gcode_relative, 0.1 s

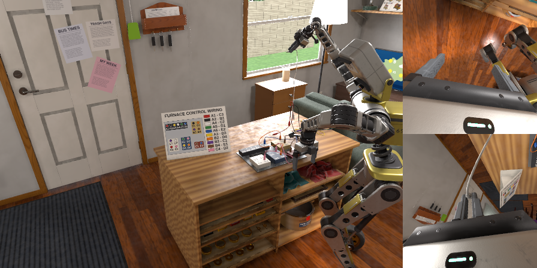R 448 -474 591, 61 -22 -76, -25 85 -45, 11. L 331 190 170, 0 0 -100, -72 -70 0, 110. Base. Camera 426 1515 990, 28 -85 -45, -96 -28 -5

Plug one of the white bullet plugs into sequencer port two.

T1 G91 G1 X0.0 Y0.0 Z0.0 A0.0 B0.0 C0.0 S0.0
